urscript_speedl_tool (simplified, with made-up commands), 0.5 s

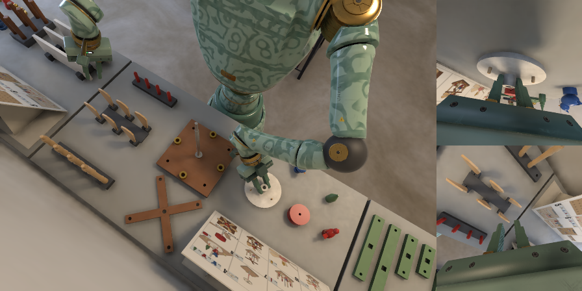R -360 604 494, -26 96 -11, -90 -28 -33, 22. L 197 808 193, 42 71 -57, 81 0 59, 25. Base. Camera 832, 4 92 40, 100 -5 0

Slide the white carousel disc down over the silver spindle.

right: speedl(in_tool([0.000, 0.000, 0.000, 0.00, 0.00, 0.00]), a=5)
right: rq_move(204)
left: speedl(in_tool([-0.036, -0.005, -0.032, 0.00, 0.01, 0.00]), a=5)
left: rq_move(254)
set_base([0.000, 0.000, 0.000])
